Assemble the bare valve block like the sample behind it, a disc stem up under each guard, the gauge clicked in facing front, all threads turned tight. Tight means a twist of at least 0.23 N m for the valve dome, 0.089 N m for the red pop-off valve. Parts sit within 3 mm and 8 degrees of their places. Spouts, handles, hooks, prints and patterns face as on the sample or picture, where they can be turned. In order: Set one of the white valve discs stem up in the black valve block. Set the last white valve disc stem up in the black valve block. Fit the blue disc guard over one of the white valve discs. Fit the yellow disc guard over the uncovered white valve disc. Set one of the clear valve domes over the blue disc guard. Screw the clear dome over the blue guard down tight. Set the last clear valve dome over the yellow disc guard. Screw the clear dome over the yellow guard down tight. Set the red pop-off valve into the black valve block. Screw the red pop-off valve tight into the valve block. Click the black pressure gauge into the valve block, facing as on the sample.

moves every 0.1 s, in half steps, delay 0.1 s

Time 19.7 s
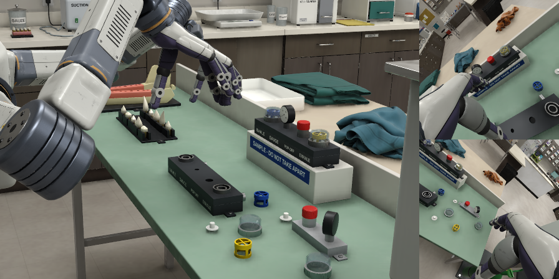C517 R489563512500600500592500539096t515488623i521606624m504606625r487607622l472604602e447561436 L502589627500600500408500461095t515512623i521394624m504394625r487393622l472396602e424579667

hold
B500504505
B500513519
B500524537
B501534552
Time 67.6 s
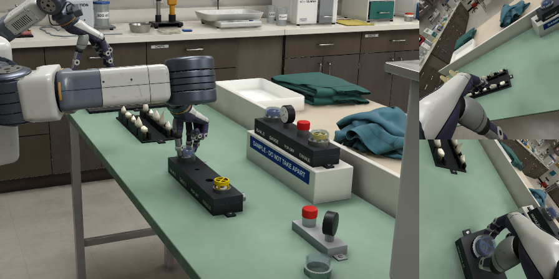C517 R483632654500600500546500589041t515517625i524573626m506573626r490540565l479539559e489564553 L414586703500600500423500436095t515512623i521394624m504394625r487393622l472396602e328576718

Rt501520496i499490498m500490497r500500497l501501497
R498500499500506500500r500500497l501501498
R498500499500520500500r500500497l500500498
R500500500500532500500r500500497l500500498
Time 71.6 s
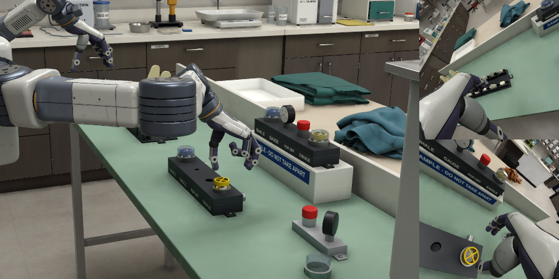C517 R514622594500600500598500522062t515508624i524585626m506586625r490540566l479539559e478566505 L414586703500600500423500436095t515512623i521394624m504394625r487393622l472396602e328576718

R551500400500502500500
R551500400
R551500400
R553500401
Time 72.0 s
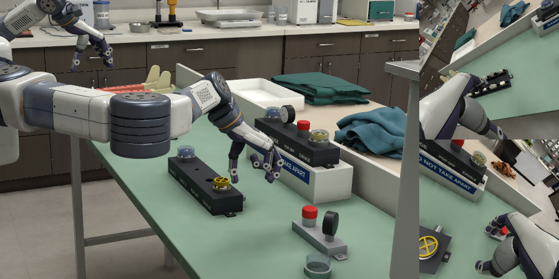C517 R525622573500600500598500521062t515508624i524585626m506586625r490540566l479539559e468570491 L414586703500600500423500436095t515512623i521394624m504394625r487393622l472396602e328576718

R551500400500502500500
R551500400
R550500402
R552500403
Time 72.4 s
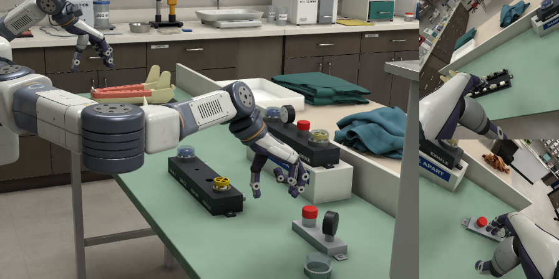C517 R535622553499600500598501520062t515508624i524585626m506586625r490540566l479539559e459571482 L414586703500600500423500436095t515512623i521394624m504394625r487393622l472396602e328576718

R553504401499502497500e473514477 Le501500498
R551512400
R549522406
R544538417500502500500
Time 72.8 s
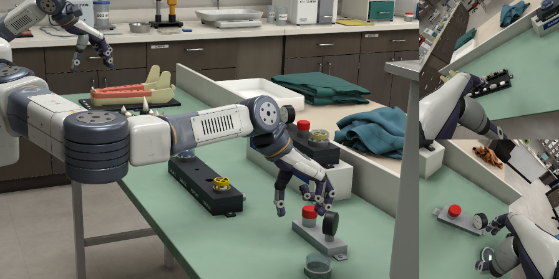C517 R546624533500600500598500520062t515508624i524585626m506586625r490540566l479539559e455573479 L414586703500600500423500436095t515512623i521394624m504394625r487393622l472396602e328576718

R535550432
R522552459
R510542481
R502524494
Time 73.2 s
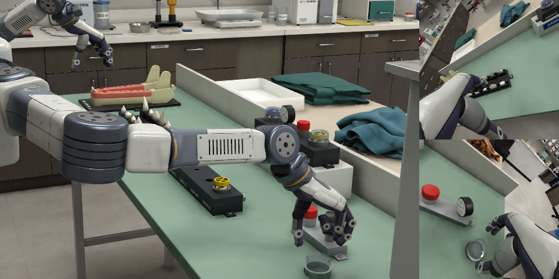C517 R551634523500600500598500519062t515508624i524585626m506586625r490540566l479539559e455573479 L414586703500600500423500436095t515512623i521394624m504394625r487393622l472396602e328576718

hold
hold
R499518502t500503500i500498500m500498500
R499534502t500506500i500495500m500495500
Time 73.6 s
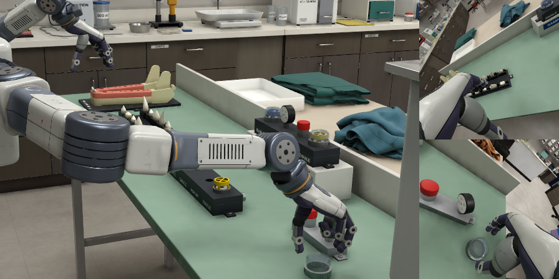C517 R551636523500600500598500519061t515509624i523585626m506585625r490540566l479539559e455573479 L414586703500600500423500436095t515512623i521394624m504394625r487393622l472396602e328576718

R500540500m500495500
R500534500t500505500i500495500m500495500
R500520500t500504500i500495500m500495500
Rt500504500i500495500m500495500
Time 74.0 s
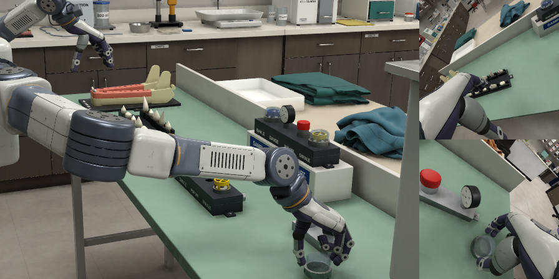C517 R551643523500600500598500519048t515515624i523578626m506579625r490540566l479539559e457573480 L414586703500600500423500436095t515512623i521394624m504394625r487393622l472396602e328576718

Rt500504500i500495500m500495500
Rt500504500i500494500m500495500
Rt500499500i500499500m500495500
R500496500t501510499i500496499m500496499r500500499l500500499
